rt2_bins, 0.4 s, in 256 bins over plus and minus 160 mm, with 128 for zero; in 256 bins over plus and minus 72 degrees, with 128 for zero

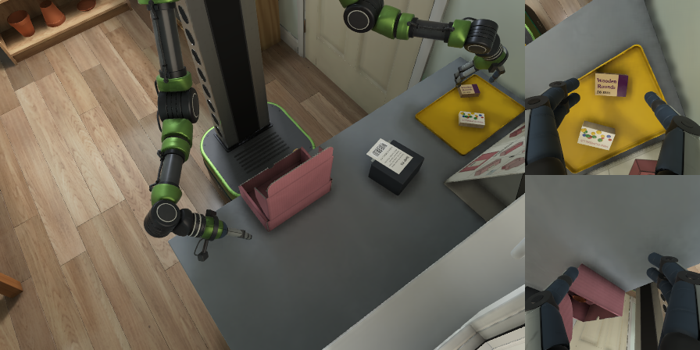R 549 -390 786, -2 35 -94, -70 -67 -24, 98, tips 0 -58 146, 12 57 147, -12 57 147. L 566 573 790, -15 10 -98, 55 83 0, 92, tips 0 55 146, 12 -54 147, -12 -54 147. Base. Camera 1023 -474 1845, -47 22 -86, 55 83 -9

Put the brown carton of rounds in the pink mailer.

0 128 128 128 128 128 128 55 128 128 128 128 128 128 128 128 128 128 128 103 127 128 129 88 128 124 128 128 133 128 128 132 128 128 128 128
